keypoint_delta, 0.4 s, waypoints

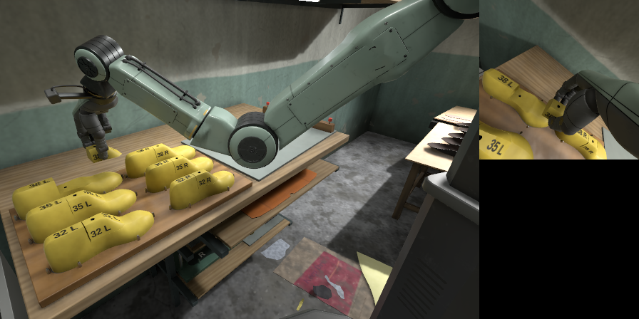R -364 309 600, 3 100 -2, -72 4 70, 35, tips 21 27 149, 31 80 150, 9 83 150, -13 52 67. Base. Camera 444, 1 48 88, 100 -2 0

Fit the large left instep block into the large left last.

R440523449487502510509500491t503526493i498487497m499488496r500500500 B500500500
